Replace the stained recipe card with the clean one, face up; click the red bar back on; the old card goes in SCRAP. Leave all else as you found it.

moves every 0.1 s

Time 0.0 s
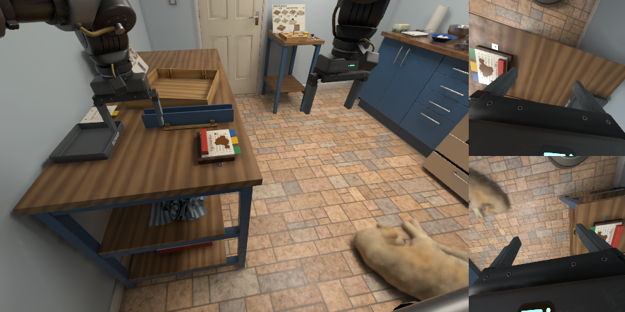C542 R559565362500600500402500478110e593491309 L434575359500600500402500478110e420503296

hold
R500498500 L500498500
R500493500e500493500 L500493500e500494500
R500487500e500486500 L500487500e499486500
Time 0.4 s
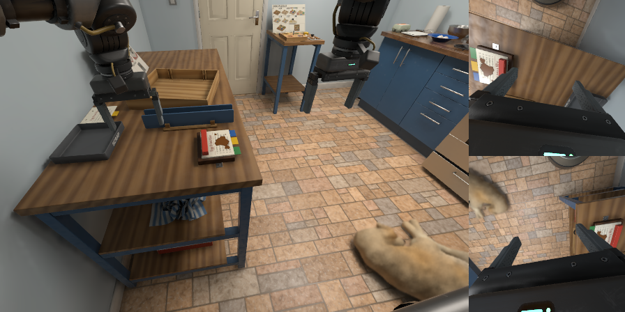C542 R559564362500600500402500478110e593492309 L435574359500600500402500478110e421504296

R500480499e501480500 L500481499e499480500
R500476499e499478500 L499476499e501477499
R500472500e498476499 L500472500e503476499
R500475500e499477499 L500474500e502477500
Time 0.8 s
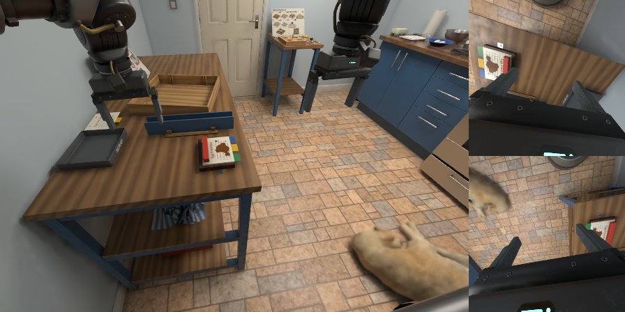C542 R559563362500600500402500478110e592492309 L434573359500600500402500478110e421504296

R500476500e499477499 L500476500e501477500
R500478499e500478500 L500478500e500478500
R500478500e500478500 L500478500e500478500
R500479500e500478500 L500478499e499478500
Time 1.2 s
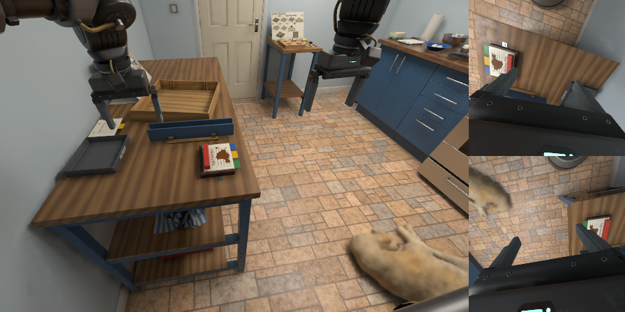C542 R559563362500600500402500478110e592492308 L434573359500600500402500478110e421503295

R500479500e500479500 L500479499e499479500
R500480499e501480500 L500480500e500480500
R500479500e500479500 L500479500e500479500
R500479500e500479500 L500479500e500479500
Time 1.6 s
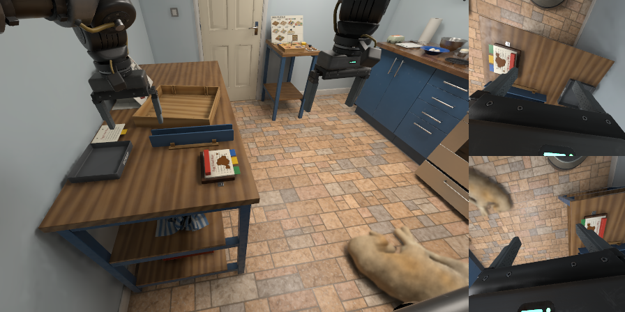C542 R559563362500600500402500478110e592492308 L434573358500600500402500478110e421503295

R500479500e500479500 L500479500e500479500
R500480499e501480501 L500480500e500479500
R500482500e502481501 L500483500e498480501
R500488500e502485502 L500488500e496485501
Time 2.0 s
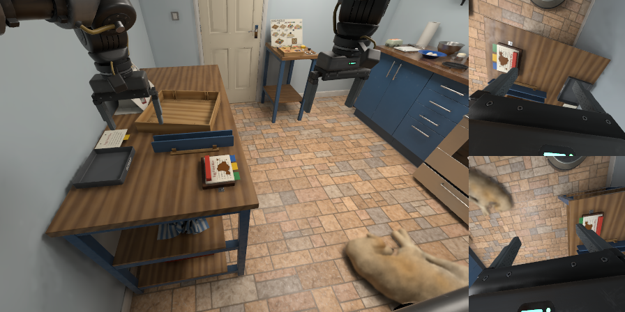C542 R559564362500600500402500478110e593492309 L434574359500600500402500478110e421503296

R500495500
hold
hold
hold
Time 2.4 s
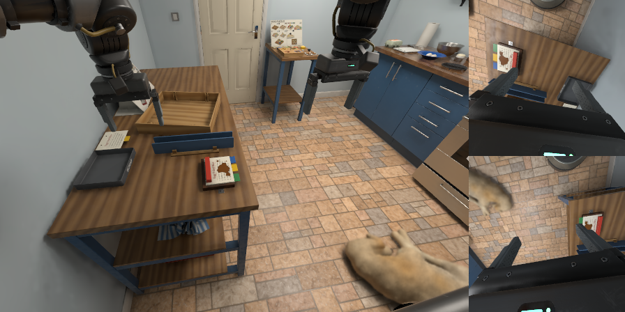C542 R559565362500600500402500478110e593491309 L434575359500600500402500478110e420503296

hold
hold
L500499499 B507500505
B518500514
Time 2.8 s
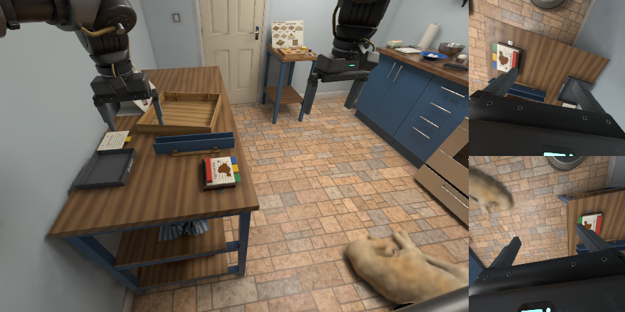C542 R559564362500600500402500478110e593492309 L434574359500600500402500478110e420503297

B531501524
R496502506 L496504506 B543501533
R494502507 B552502539
L496503504 B559502545
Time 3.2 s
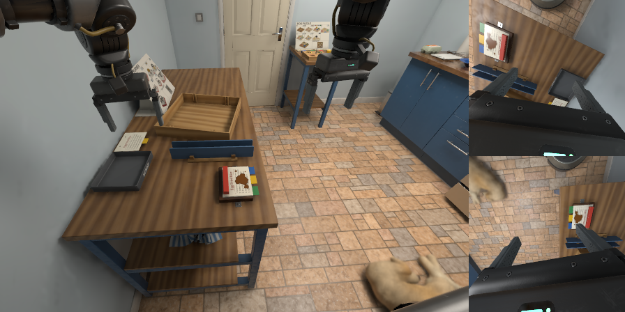C542 R559565362500600500402500478110e595491304 L434575359500600500402500478110e422503294

B561503547
R499499499 B562503547
L499498497 B559503545
B552502539
